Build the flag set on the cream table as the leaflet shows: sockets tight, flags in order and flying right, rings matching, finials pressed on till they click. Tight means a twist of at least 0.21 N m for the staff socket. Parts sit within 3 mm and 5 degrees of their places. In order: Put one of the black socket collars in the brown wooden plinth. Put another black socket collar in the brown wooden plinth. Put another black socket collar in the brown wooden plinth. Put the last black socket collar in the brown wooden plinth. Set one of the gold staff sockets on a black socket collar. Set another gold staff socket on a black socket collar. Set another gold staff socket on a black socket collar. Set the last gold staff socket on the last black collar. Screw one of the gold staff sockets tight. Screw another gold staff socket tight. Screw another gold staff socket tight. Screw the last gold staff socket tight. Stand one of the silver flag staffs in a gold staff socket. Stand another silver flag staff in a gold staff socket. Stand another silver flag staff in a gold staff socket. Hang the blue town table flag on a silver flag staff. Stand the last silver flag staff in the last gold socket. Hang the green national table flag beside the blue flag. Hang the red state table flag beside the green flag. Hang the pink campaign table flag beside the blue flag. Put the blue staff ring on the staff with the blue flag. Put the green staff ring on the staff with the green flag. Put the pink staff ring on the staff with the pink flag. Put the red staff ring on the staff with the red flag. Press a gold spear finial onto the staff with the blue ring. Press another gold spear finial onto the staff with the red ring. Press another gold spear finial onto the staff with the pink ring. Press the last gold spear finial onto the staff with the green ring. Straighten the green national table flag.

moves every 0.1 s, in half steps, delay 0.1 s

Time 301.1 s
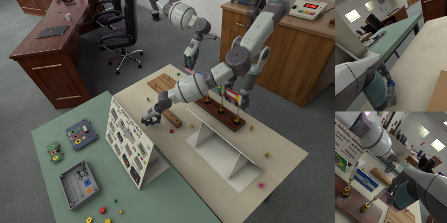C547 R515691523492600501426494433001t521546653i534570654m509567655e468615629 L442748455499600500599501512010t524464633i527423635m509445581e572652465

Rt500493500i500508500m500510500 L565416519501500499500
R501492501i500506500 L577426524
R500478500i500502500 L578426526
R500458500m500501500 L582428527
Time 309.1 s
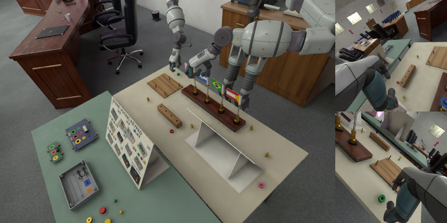C547 R487743592500600500438500422023t524527633i525587635m509554593e496616703 L519667458500600501599500511019t524470633i526414635m509446593e655610421

Rt500503499i500496499m500500498 L445480407e467488499
Rt501500500i500500499m500501500 L451484416
Rt500501500i500501500 L464490437499500499500
Rm500500501 L477494461
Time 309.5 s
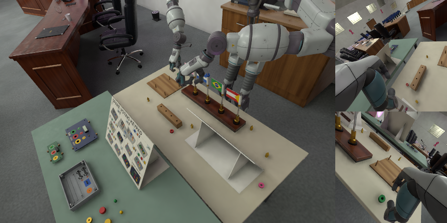C547 R487743592500600500438500422020t524529633i525585634m509554592e496616703 L508663439500600501599500511019t524470633i526414635m509446593e648608421

L488496483
L499498496499498501500
hold
hold
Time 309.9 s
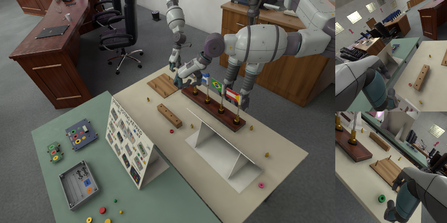C547 R487743592500600500438500422020t524530633i525586635m509554593e496616703 L506662435500600501599500512019t524470633i526414635m509446593e645608421

R504514496
R508530491
R514548488 L499502499
R514554488
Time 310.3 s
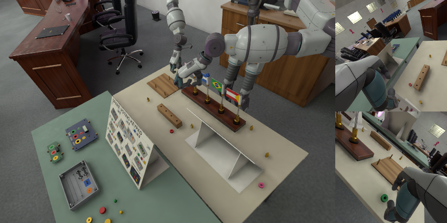C547 R488747591500600500438500422020t524529633i525586635m509554593e495618701 L506662435500600500599500512019t524470633i526414635m509446593e645608421

R508546491
R503528497
R500512500
hold
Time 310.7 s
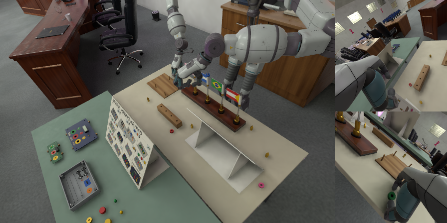C547 R489755590500600500438500422020t524529633i525586635m509554593e493625697 L506662435500600500599500512019t524470633i526414635m509446593e645608421

R501502501i500501501
Rt500501501i500499501
Rt500505500i500496500
Ri500495500
Rt500504500i500495501
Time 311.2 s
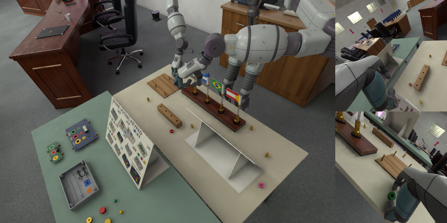C547 R490755590500600500438500422018t524531633i525585635m509554593e493625697 L506662435500600500599500512019t524470633i526414635m509446593e645608421

Ri500496501
Rt500502500i500496501
Rt500502500i501495500
Rt500499500i500499500
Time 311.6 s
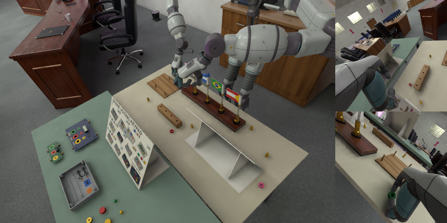C547 R490755590500600500438500422011t524535634i526579635m509554593e493625697 L506662435500600500599500512019t524470633i526414635m509446593e645608421

Rt500501499i500498499m500500497
Rm500499496
R500502500t501504498i501497499m500499496
Rm500500496
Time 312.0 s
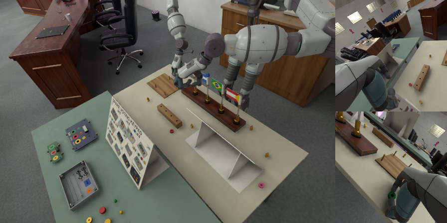C547 R490755590500600500438500422010t524535633i526578635m509554590e493625697 L506662435500600500599500512019t524470633i526414635m509446593e645608421

Rt500503499m500500496
Rm500500496
Rm500500496
hold
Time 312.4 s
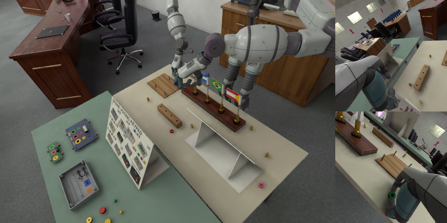C547 R490755590500600500438500422009t524536633i527578635m509554585e493625697 L506662435500600500599500512019t524470633i526414635m509446593e645608421

R500496500m500501497
R500490500
R500480500e499484504
R500466500
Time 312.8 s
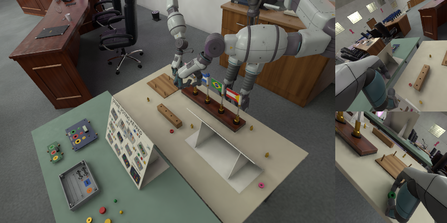C547 R490754590500600500438500422010t524536633i527578635m509555581e493624697 L506662435500600500599500512019t524470633i526414635m509446593e645608421

R499442499
R500418497
R501400493
R503394489500498500500
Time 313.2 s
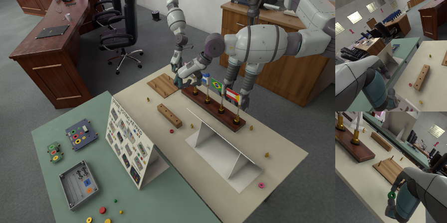C547 R489743590500600500437500422010t524536633i527578635m509555581e495618702 L506662435500600500599500512019t524470633i526414635m509446593e645608421

R503392483
R502394477e513462521
R502394466501498499500
R504398456
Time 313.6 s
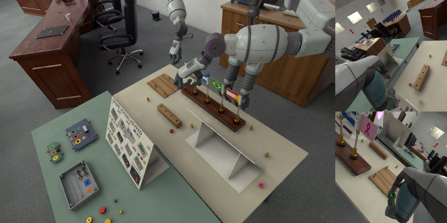C547 R490720586499600500438499421010t524536633i527578635m509555581e500609708 L506662435500600500599500512019t524470633i526414635m509446593e645608421

R505404446501496499500
R506412436
R506422422500496500500
R506436411500496500500e439488425
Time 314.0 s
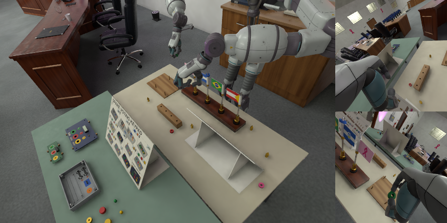C547 R491699575500600500440500420010t524536633i527578635m509555581e497606705 L506662435500600500599500512019t524470633i526414635m509446593e645608421

R507452401500494500500e432488406
R508466394500494500500e431492394
R513478392500494500500e435500386
R514484391500494500500e442502382
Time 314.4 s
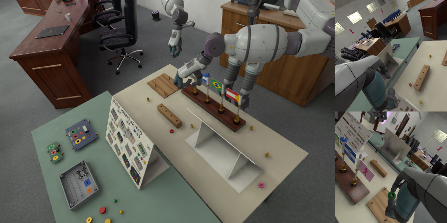C547 R493688555500600500443500418010t524536633i527578635m509555581e483604687 L506662435500600500599500512019t524470633i526414635m509446593e645608421

R521484392500494500500e449500381
R528484394499494501500e457500380
R537486396499494501500e464502379
R541486398499494501500e471500380
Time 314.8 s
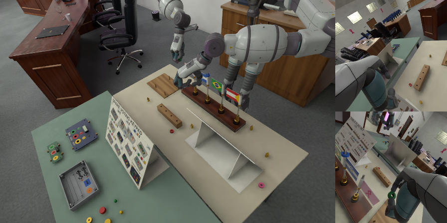C547 R497685532500600500447501415010t524536633i527578635m509555581e472604661 L506662435500600500599500512019t524470633i526414635m509446593e645608421

R549486400500494500500e480500380
R555486406500494500500e487502381
R562486410499494501500e493502384
R568488413497494500500t501502500i500496499e497504385
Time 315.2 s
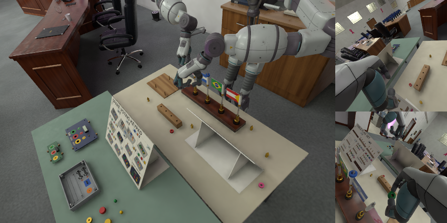C547 R507682511500600501450501413010t524536633i527578635m509555581e468604635 L506662435500600500599500512019t524470633i526414635m509446593e645608421

R572484417497494500500e504502387
R577486421500494500500e511500388
R581488425500494500500e517502388
R582488427499494501500e521502389
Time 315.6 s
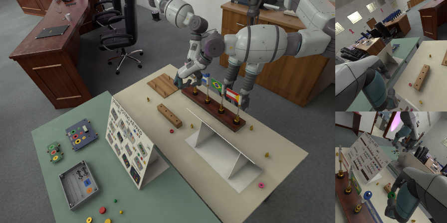C547 R522679493500600500454501411010t525535634i526577635m509555581e468604611 L506662435500600500599500512019t524470633i526414635m509446593e645608421

R584492428499494501500e525506391
R582492427499494501500e531506393
R578498431499494499500e537508402
R570508440e536512415
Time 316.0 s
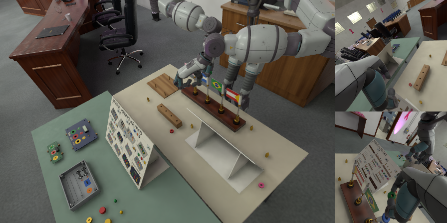C547 R540677478500600500458500409010t525535634i526577635m509555581e474605587 L506662435500600500599500512019t524470633i526414635m509446593e645608421

R549514458500498500500
R528516477499498501500
R508510491497498500500
hold
